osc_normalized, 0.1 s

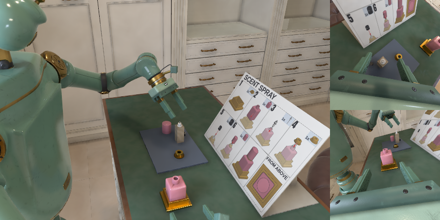R 518 -189 88, -25 95 -21, 97 25 0, 76. L 515 242 140, 54 -41 -73, -60 -80 0, 68. Base. Camera 448 -647 639, 2 87 -49, 100 -2 -1

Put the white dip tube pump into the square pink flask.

[0.000, 0.000, 0.000, 0.000, 0.000, 0.000, -0.38, 0.022, -0.019, -0.072, 0.000, 0.000, 0.000, 0.35, 0.000, 0.000, 0.000]
